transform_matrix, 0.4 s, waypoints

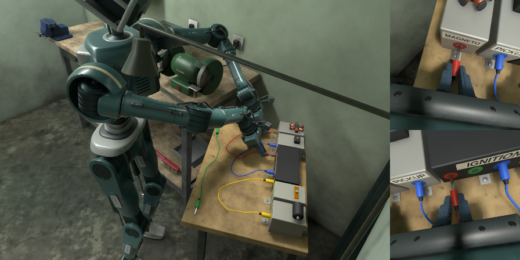R 583 89 45, 56 0 -83, 0 -100 0, 14. L 585 249 44, 56 -1 -83, -1 -100 0, 13. Base. Camera 509 -882 897, -18 76 -62, 97 25 3
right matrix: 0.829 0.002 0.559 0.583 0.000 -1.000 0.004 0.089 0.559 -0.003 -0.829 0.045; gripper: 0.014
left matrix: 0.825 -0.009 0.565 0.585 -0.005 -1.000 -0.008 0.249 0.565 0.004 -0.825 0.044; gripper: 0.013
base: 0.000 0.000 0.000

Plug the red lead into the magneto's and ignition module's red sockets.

right matrix: 0.829 0.003 0.560 0.587 0.001 -1.000 0.004 0.088 0.560 -0.003 -0.829 0.045; gripper: 0.000
left matrix: 0.825 -0.004 0.565 0.589 -0.002 -1.000 -0.005 0.249 0.565 0.003 -0.825 0.044; gripper: 0.000
base: 0.001 0.000 0.001
